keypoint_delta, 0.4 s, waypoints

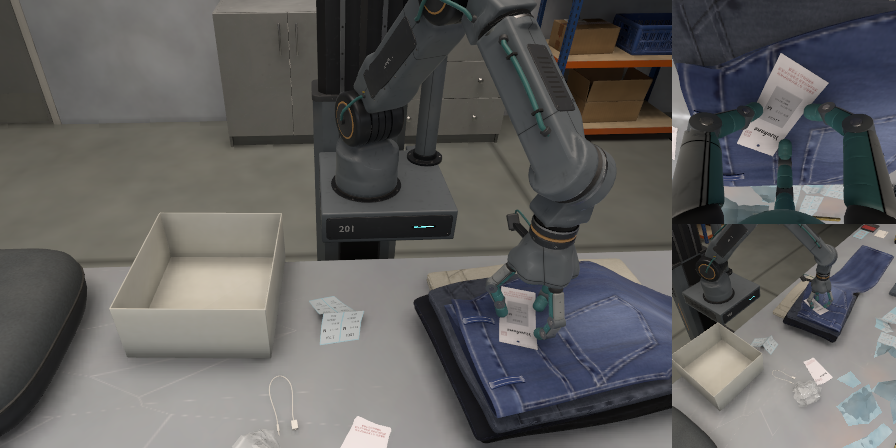R 295 565 549, 0 100 -1, 96 0 -29, 53, tips 0 -36 146, 28 18 146, -29 18 146. Camera 664, 0 58 81, 100 0 0

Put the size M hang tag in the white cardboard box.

R500482501515500494484500504t500506499i495496499m505495499
